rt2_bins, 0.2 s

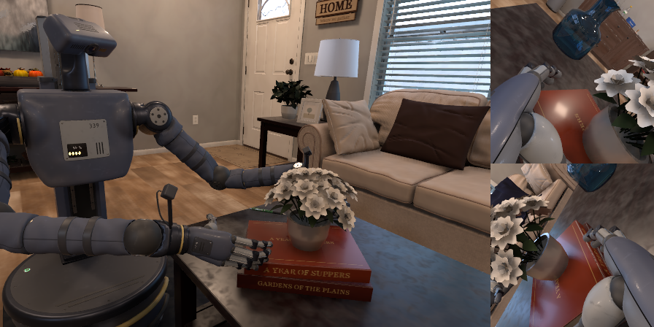R 591 230 139, -35 92 -17, 94 33 -13, 96, tips 15 -36 106, 21 130 107, 4 131 108, -13 131 104, -30 124 85. L 582 515 131, 48 -86 -19, -86 -50 9, 96, tips 15 36 106, 21 -130 108, 4 -130 108, -13 -130 104, -30 -123 85. Camera 1105 -159 484, -76 58 -27, 60 80 4

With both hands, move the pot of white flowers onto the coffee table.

0 125 138 132 128 128 128 0 128 128 128 128 128 128 128 128 128 128 128 128 128 128 128 135 113 133 128 128 128 0 128 126 130 128 132 131 128 130 130 128 130 130 129 131 131
